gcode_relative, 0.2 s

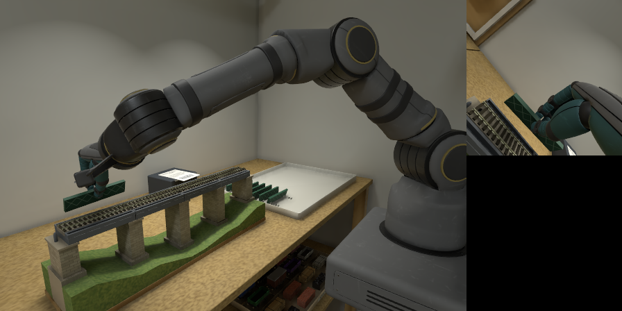R 484 428 1018, 42 -10 -90, 91 5 42, 0, tips 13 33 105, 18 46 106, 4 47 105. Base. Camera 6 622 1181, 64 -74 -23, -76 -65 -1

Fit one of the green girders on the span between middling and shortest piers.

G91 G1 X-0.4 Y6.8 Z-2.7 A0.0 B0.0 C0.0 S0.0
